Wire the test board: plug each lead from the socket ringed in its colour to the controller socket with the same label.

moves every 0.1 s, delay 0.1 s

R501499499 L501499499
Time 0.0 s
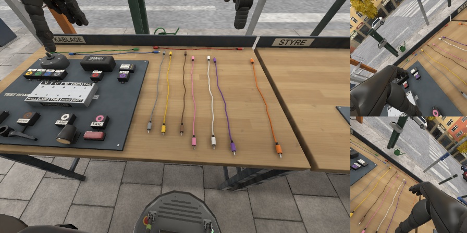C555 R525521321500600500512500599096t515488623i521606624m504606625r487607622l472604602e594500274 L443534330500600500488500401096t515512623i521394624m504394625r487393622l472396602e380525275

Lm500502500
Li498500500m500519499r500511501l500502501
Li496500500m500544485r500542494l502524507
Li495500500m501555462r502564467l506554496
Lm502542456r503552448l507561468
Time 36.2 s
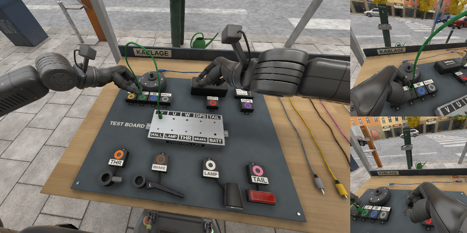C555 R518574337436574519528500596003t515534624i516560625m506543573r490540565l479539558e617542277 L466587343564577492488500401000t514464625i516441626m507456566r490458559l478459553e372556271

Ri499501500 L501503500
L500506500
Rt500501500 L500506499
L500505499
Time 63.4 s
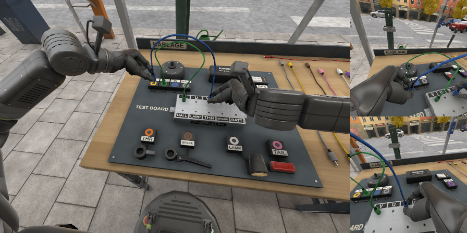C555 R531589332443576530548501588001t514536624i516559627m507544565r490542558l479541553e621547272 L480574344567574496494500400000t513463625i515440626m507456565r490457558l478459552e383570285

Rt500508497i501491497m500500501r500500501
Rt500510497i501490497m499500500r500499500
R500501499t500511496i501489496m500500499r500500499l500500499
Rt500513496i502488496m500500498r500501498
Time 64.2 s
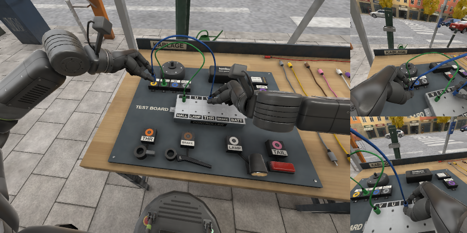C555 R531590332443576531548500588000t514537624i516559626m507544564r490543557l478541552e621546272 L480574345567574496494500400000t513463625i515440626m507456565r490457558l478459552e383570285

R501504498
R501504499t501520492
R501505499
R500505499
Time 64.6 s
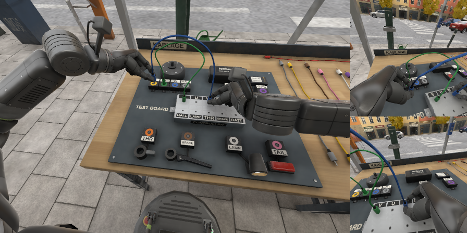C555 R531590332443575532548499588000t515537624i519558626m507545563r490543556l478542551e621547273 L480574345567574496494500400000t513463625i515440626m507456565r490457558l478459552e383570285

hold
hold
L500499500
hold
Rt501515495i500483494
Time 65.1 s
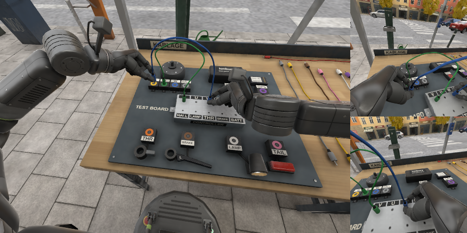C555 R531591332443575532548499588000t515537624i519558627m507545563r490543556l478542551e621548273 L480574345567574496494500400000t513463625i515440626m507456565r490457558l478459552e383570285

Rt501505498i500494498
Rt500499500i501500500
Rt500499500i501501500
R500502499t499498500i500502500
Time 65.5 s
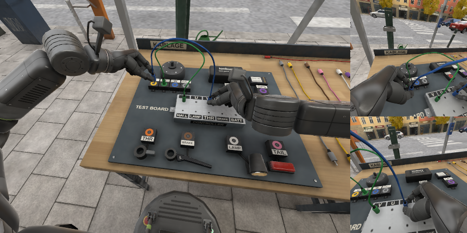C555 R531591332443575532548499587001t516536624i518560627m507545563r490543556l478542551e621548273 L480574345567574496494500400000t513463625i515440626m507456565r490457558l478459552e383570285

Rt500498500i500502500
Rt500496500i500505499m500499502r500499501l500499501
Rt500496500i499503499m500499505r500498504
Rt500498500i498501499m500500506r500499504l501498505
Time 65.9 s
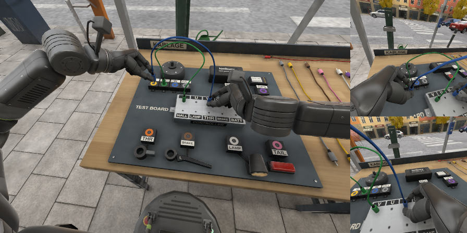C555 R531592332443576532548500587005t515533624i518562627m507545563r490543556l478542551e621548272 L480574345567574496494500400000t513463625i515440626m507456565r490457558l478459552e383570285

Rt500499500i498499500m500500506r500499507l501499503
R500498499499500499500t500498500i498501500m500500505l501499506
R499496500496500492500m500500502r500499505
R497493502492500485500m499500502r500500502l500499504
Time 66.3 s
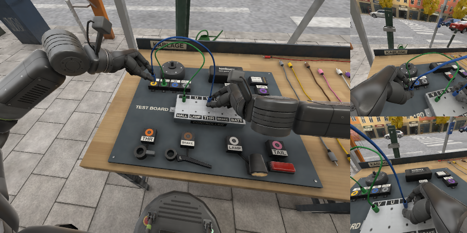C555 R531592331443576531548500588008t515531624i516564626m507544571r490541563l478540555e621548273 L480574345567574496494500400000t513463625i515440626m507456565r490457558l478459552e383570285

R496491502489500481500r500500502
R496492502488500480500m500500502r500500501e471468523
R496492501489500480500
R496493501490500482500m500499501
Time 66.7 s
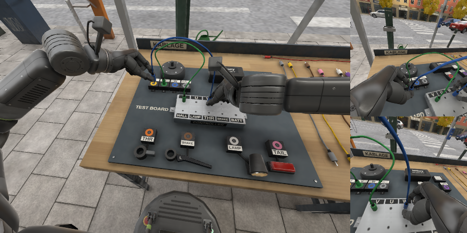C555 R530590332463591520548500588011t515529624i515565626m506544573r490540566l478539559e612537281 L480574345567574496494500400000t513463625i515440626m507456565r490457558l478459552e383570284

R498495500493500488500m500499501
hold
hold
hold
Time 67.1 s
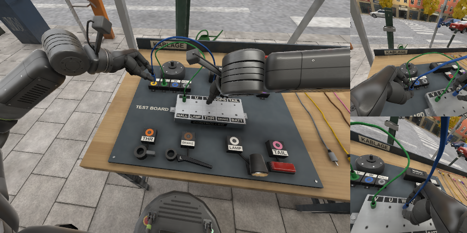C555 R530588332480598510548500588010t515529624i515565626m506544574r490540566l478539559e604531286 L480574344567574496494500400000t513463625i515440626m507456565r490457558l478459552e383570284

hold
R500500500
Rt500502500i500496500
Rt500504500i500494500
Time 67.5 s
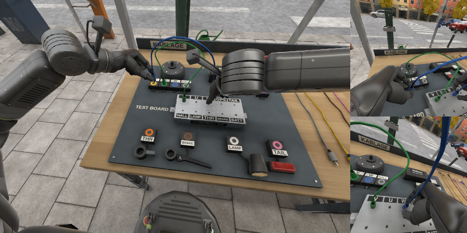C555 R530589332480597511548500588010t515529624i515565626m506543574r490540566l478539559e604531286 L480574344567574496494500400000t513463625i515440626m507456565r490457558l478459552e383570284

Rt500504500i500493500
Rt500504500i501493499
R501500499t500504500i501493499
Rt500502500i500498499
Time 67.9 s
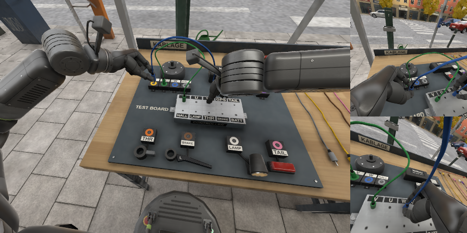C555 R530589332480597511548500588003t515533624i516559626m506543574r490540566l478539559e604531286 L480574344567574496494500400000t513463625i515440626m507456565r490457558l478459552e383570284

Rt501513496i502485495m500500499r500500499l501500499
R501500498t503527488i505472486m500500497r500500497l501500497
R501501498t505537480i508463478
R501502498t505536481m500500497r500500497
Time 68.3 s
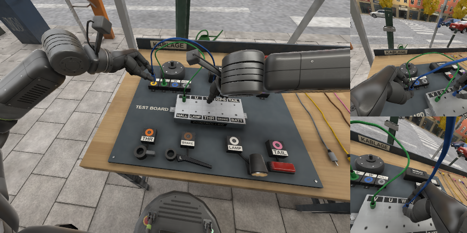C555 R530589332480597511548500588000t515535624i516557626m506544572r490540564l479539558e604531286 L480574344567574496494500400000t513463625i515440626m507456565r490457558l478459552e383570284

R501503498i507463478m500500497r500500497l501501497
R501505497m500500497
R500508497m500500497r500500497
R500510497m500500497r500500497l500500498
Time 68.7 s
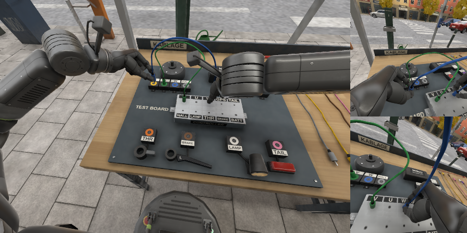C555 R530590332480597511548500587000t515536624i516557626m506544569r490540561l479540554e604532286 L480574345567574496494500400000t513463625i515440626m507456565r490457558l478459552e383570285

R500510497
Rm500500497r500501497l500500498
R501509497
hold
Rm500501498r499501499l500501499
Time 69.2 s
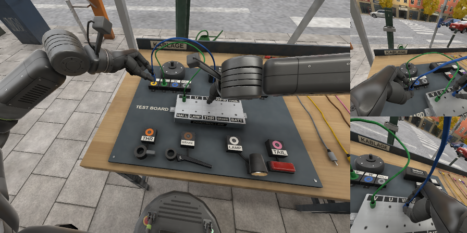C555 R530590333480597512548499587000t516537623i516557626m507544565r490541557l479540552e604533287 L480574345567574496494500400000t513463625i515440626m507456565r490457558l478459552e383570285

hold
R501507497499500500500
R501503499500500500500r500502499l500501500
R500501500
R500500499
R501499499
hold
R501499499
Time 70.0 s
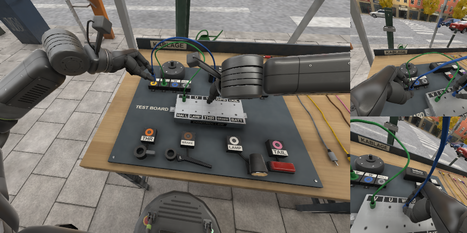C555 R530590332480597512548499587000t515536624i516557626m507545563r490543556l478542551e604532286 L480574345567574496494500400000t513463625i515440626m507456565r490457558l478459552e383570285

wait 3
Rt503527487i505471485
Rt501510497i502489496
Rt500499500i500501500
R500499499t500499500i500501500
Rt500499500i499502500
Rt500498500i499502500
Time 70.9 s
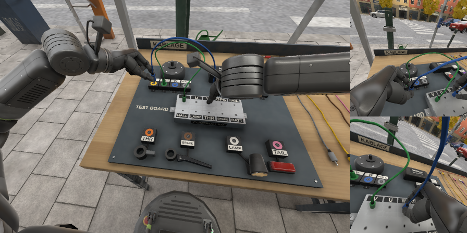C555 R530590332480597512549499587003t515534624i517559626m507545563r490543556l478542551e604532286 L480574344567574496494500400000t513463625i515440626m507456565r490457558l478459552e383570284

Rt500497499i499503499
Rt500497499
Rt500498500i500502500m500500502r500498502l500499501
Rt500500501m500497504r500497504l501497503
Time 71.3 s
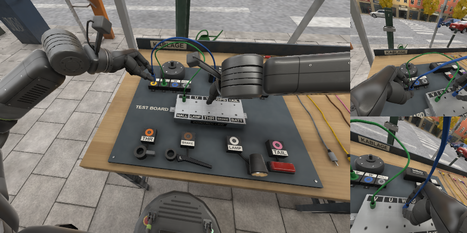C555 R530590332480597512548499587008t515531623i516562625m507545563r490543556l478542551e604532286 L480574344567574496494500400000t513463625i515440626m507456565r490457558l478459552e383570284

R502498498t500498501i500503500m500499507r500498507l501498505 L501497499500501500500
R505492497i499502500m500500504l500499503 L501486499
R509485495m500500503r500500504l500500502 L502472500
R514478492m500500502l500500502e513488486 L503459500500501500500
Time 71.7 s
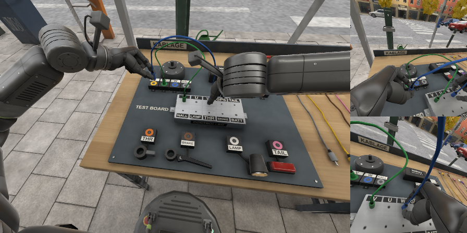C555 R531588332480597512548499587010t515529624i515565625m507543569r490541563l478539556e605532285 L480571344567574495493500400000t513463625i515440626m507456565r490457558l478459552e383569285

R518474490501500501500r500500502e518487481 L504452501500502500500
R520474493502500504500m500500502r500500502 L506450503500503500500
R521475497504501507500t500502500i500496500m499501504r500500502l501500503 L510450505499505500500
R520483504506501512500t500504500i501494500 L518461511498510500500
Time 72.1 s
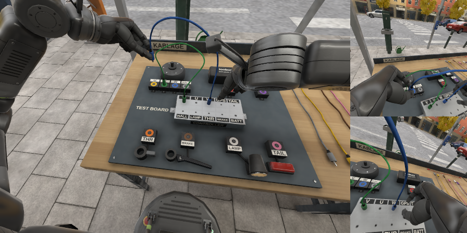C555 R538579330477596514549499587010t515529624i515565626m507543571r490540565l478539557e612529279 L482553346567574493490500401000t513463625i515440626m507456565r490457558l478459552e388563292

R519488511509501516500t500504500 L526470518498515500500
R516495517511502519500t500504500 L530489521498517501500
R513499518511502520500t500508498i501491497m500500499r500500499l500500499 L530503520498517501500
R510502516510501517500t500501500i499500500m500499500r500499500l500500499 L523518515499513500500
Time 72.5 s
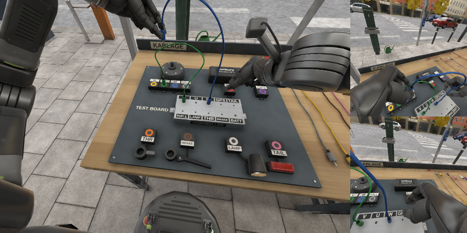C555 R544575336456586527551500586003t515533624i516559626m506544574r490540566l479539560e623535268 L492544353563574476469496405000t513463625i515440626m507456565r490457558l478459552e401557304

R508502513509501513500i500502500r500499500l499500500 L514527508500508499500
R504500507505501508500r500500501l500500501 L505533503t501493498r500501501l500501501
Rt500499501 L500535500
Rl501500500 L498538499t502493498i502510497
